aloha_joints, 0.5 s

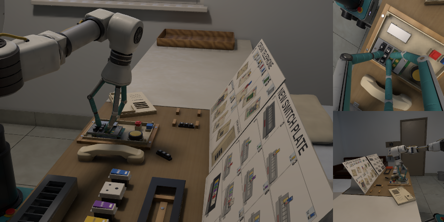R joints 88 39 -81 116 98 -100 78, 492 -104 821, -24 -1 -97, 97 -1 -24, 14, tips 0 -19 199, 9 6 199, -9 6 199. Torso joints 248. Camera 809 -1050 1295, -13 91 -40, 99 15 2
[1.536, 0.680, -1.412, 2.018, 1.703, -1.739, 1.366, 0.08, 0.000, -0.019, 0.199, 0.009, 0.006, 0.199, -0.009, 0.006, 0.199, 0.248]

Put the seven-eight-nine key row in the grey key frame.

[1.564, 0.679, -1.388, 2.023, 1.744, -1.766, 1.379, 0.09, 0.000, -0.023, 0.200, 0.011, 0.007, 0.199, -0.010, 0.007, 0.199, 0.248]
